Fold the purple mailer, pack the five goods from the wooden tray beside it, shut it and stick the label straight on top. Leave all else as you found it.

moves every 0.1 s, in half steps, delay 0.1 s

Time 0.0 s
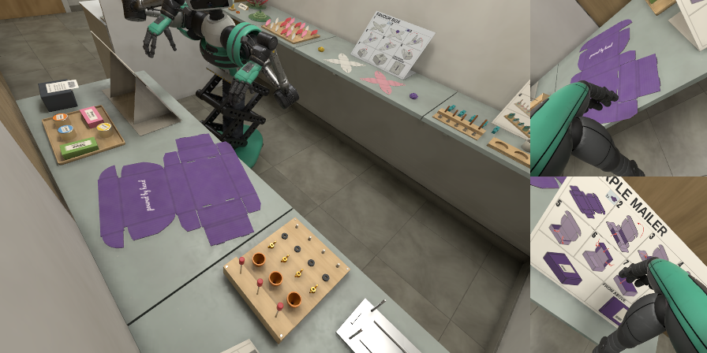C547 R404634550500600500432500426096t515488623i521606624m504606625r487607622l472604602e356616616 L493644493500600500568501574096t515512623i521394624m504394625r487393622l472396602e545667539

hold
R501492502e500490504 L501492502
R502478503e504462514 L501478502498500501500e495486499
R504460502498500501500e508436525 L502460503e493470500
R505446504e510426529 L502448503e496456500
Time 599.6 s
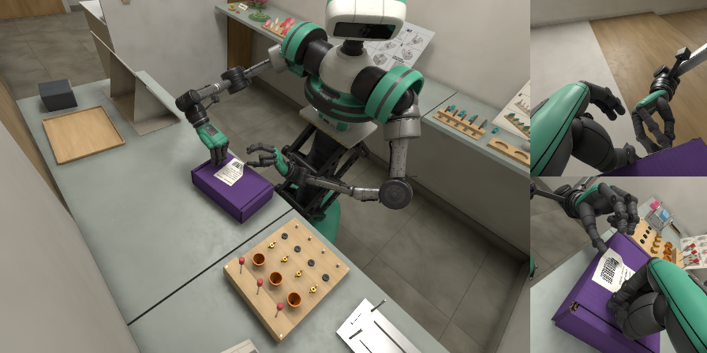C547 R481669425511599491578486440000t512541621i521548625m503549624r488551622l472553609e485641516 L506661421401509487509600501044t515483624i524424625m506423625r490460566l479461559e625655387

L493498500501500481500
L492498498501500481500e507488489
L493498500503500482500
hold
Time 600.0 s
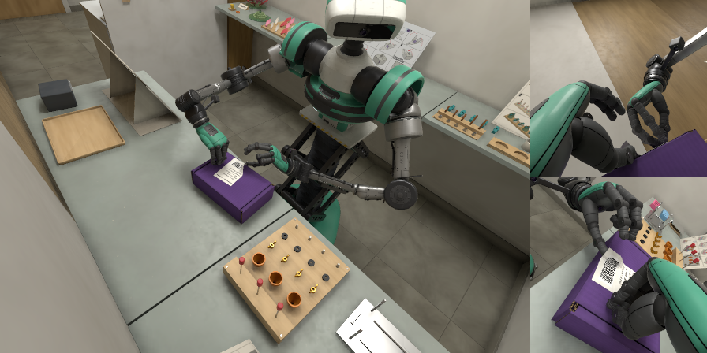C547 R481669425511599491578486440000t512541621i521548625m503549624r488551622l472553609e485641516 L505661421403521487521598502044t515483624i524424625m506423625r490460566l479461559e627654386

L497500499500500496500
hold
L499500498
L499500498502500499500t500497500i500502500m500502500
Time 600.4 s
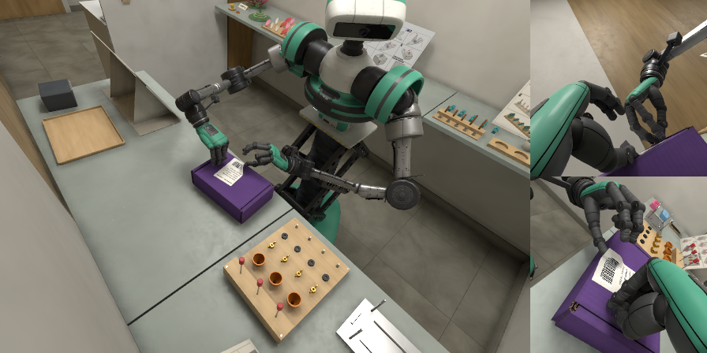C547 R481669425511599491578486440000t512541621i521548625m503549624r488551622l472553609e485642516 L504662421404526488526597503044t515483624i524424625m506423625r490460566l479461559e627653385

L496502498503504489500t500492500i500508500m500508500
L494502494503506477500t500498500i500502500m500502500
L493502492502506471500t501490499i500504500m500504499r500500499l500500499
L494504494502508471500t500499500i500501500m500502500r499500500l501500500
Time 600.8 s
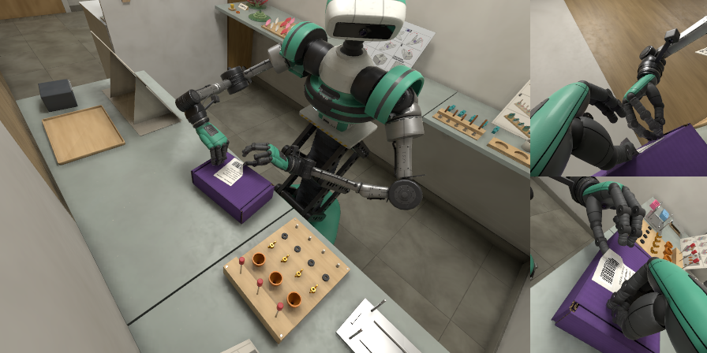C547 R481669425511599491578486440000t512541621i521548625m503549624r488551622l472553609e485642516 L504662420406534490533594504034t515478624i524429625m506428625r490460566l479461559e628652384

L492504495502510471500t500497500i500504500m500504500l500500501
L491504493501512469500t500498501i500504501m500503501r500500501l500500501
L491504493500512468500i500504500m500504500
L491504493501512469500t500494499m500503499r500500499l500500499
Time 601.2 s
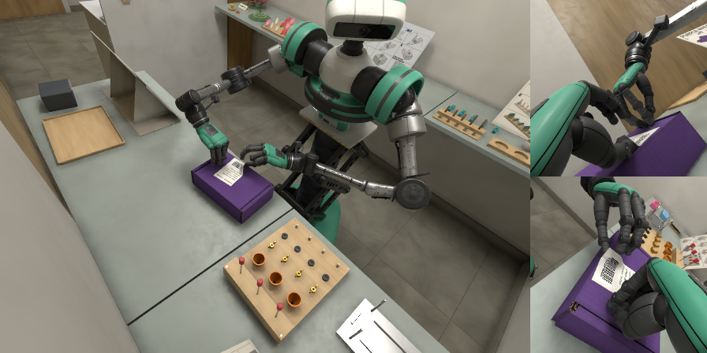C547 R481669425511599491578486440000t512541621i521548625m503549624r488551622l472553609e485642516 L503664420415553496553585502028t515475624i524432625m506431625r490460566l479461560e629646380

L492502495500512472500t502479494i499510497m500511497r500500497l500500497
L492502495499512475500t500496499i500502500m500501500r500500499l501500500
L492500495500512477500t501491498i499505499m500504499r500500499l501500499
L491500496498512478500t499511503i501495502m500495502r500500502l500500502e469438472
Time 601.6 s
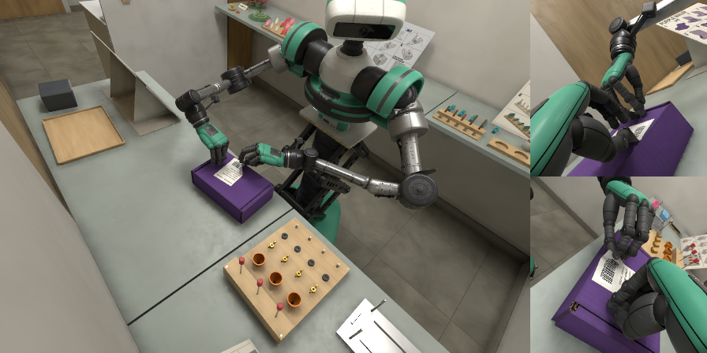C547 R481669425511599491578486440000t512541621i521548625m503549624r488551622l472553609e485642516 L502665419427569503569573496006t516461621i523439624m506439623r490460564l478461558e626637374

L491500496498510478500i501496501l500500501e461420469
L492502498499510479500e452398470
L494502494498506485500i500499500e455402478
L496502493498502492500e473440490
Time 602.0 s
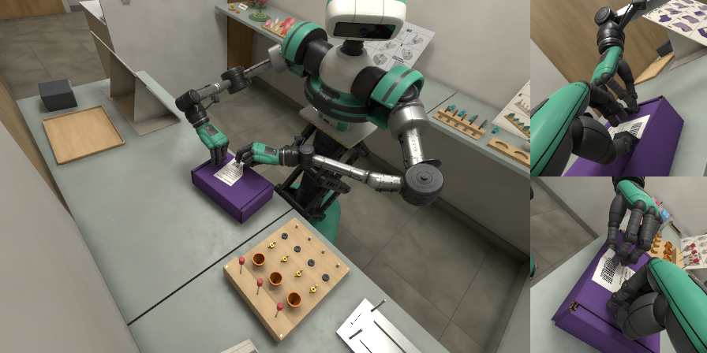C547 R481669425511599491578486440000t512541621i521548625m503549624r488551622l472553609e485641516 L501665419439579508578562490021t515470624i524435625m506435625r490460566l479461560e618622368

Le491476496
Rt499502500 Lt499502500
hold
L500500500t499496500i500505500m500505500
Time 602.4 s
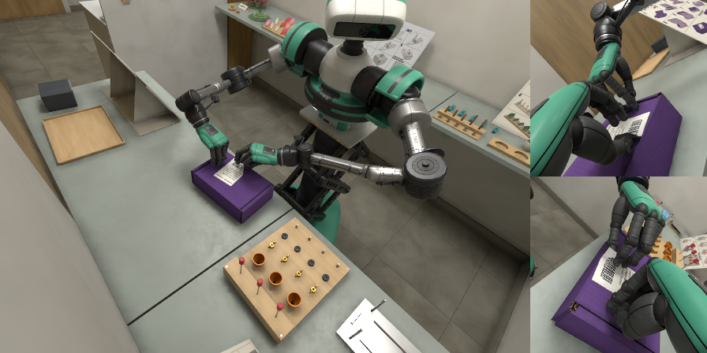C547 R481669425511599491578486440000t511541621i521548625m503549624r488551622l472553609e485641516 L501665418441581508580559489021t516470624i524435625m506434625r490460566l479461560e615614367

Rt501506499i499498499m500501501 L502502499t500497500
Rt503520492i498490495m501497499 L502504499t500496500i500506500m500505500
Rt505531485i498484492m501493497 L502504499t500496500i500506500m500505500e497492499
Rt506532483i499484491m501492496 L503504498i500506500m500505500
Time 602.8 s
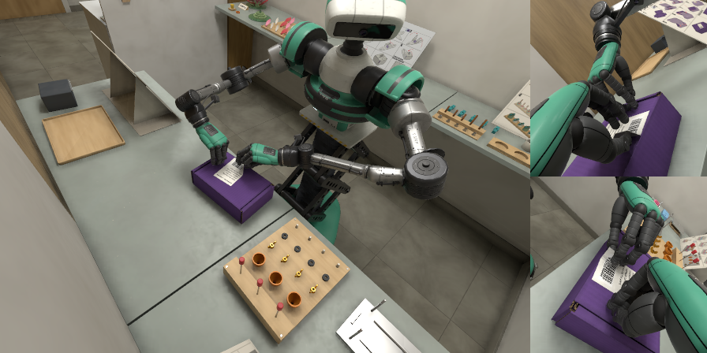C547 R481669425511599491578486440000t511543621i521547624m503549624r488551622l472553609e485641516 L501666418441581508580559489013t515467624i524440626m506439625r490460566l479461560e615614367

Rt507530484 Lt500497501i500506500m500505500
Rm503492496 L503504498t500496501i500506500m500505500
Rt508528484m503491496 L503504498t500496500m500505500
Ri499484492 L503506498t500494499m500501499
